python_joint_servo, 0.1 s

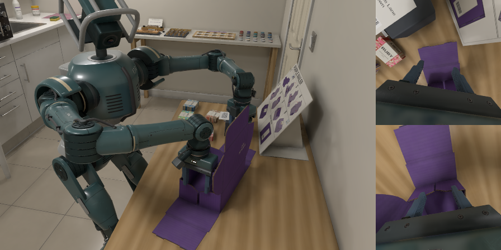R joints 99 29 -101 90 -81 83 -32, 488 -109 87, -1 1 -100, -100 -4 1, 63. L joints 91 51 -87 99 -89 92 -63, 479 245 102, 2 -1 -100, 93 -36 2, 70. Torso joints 312. Base. Camera 822 -729 706, -44 74 -50, 85 52 1
right.servo_j([1.728, 0.502, -1.766, 1.579, -1.415, 1.453, -0.561])
right.gripper.move(0.063)
left.servo_j([1.586, 0.882, -1.521, 1.719, -1.557, 1.612, -1.102])
left.gripper.move(0.070)
torso.move(0.312)
base.move(0.000, 0.000, 0.000)

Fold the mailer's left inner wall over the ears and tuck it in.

right.servo_j([1.715, 0.503, -1.780, 1.588, -1.445, 1.425, -0.547])
right.gripper.move(0.062)
left.servo_j([1.566, 0.958, -1.566, 1.686, -1.574, 1.556, -0.947])
torso.move(0.310)
